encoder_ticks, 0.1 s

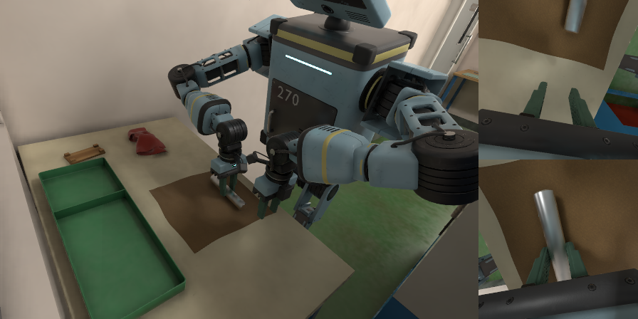R joints 75 22 -95 112 64 -79 2, 317 -20 876, 0 10 -99, 100 0 0, 27. L joints 104 39 -118 127 78 -68 -1, 319 157 937, 0 0 -100, -100 1 0, 38. Torso joints 512. Base. Camera 790 492 1465, -58 -60 -55, -77 62 15
2902,2296,962,3318,2776,1146,2069,27,3232,2491,710,3491,2936,1275,2036,38,512,0,0,2048

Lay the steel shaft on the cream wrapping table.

2897,2294,957,3310,2772,1152,2067,46,3214,2464,706,3509,2907,1275,2088,38,512,0,0,2048
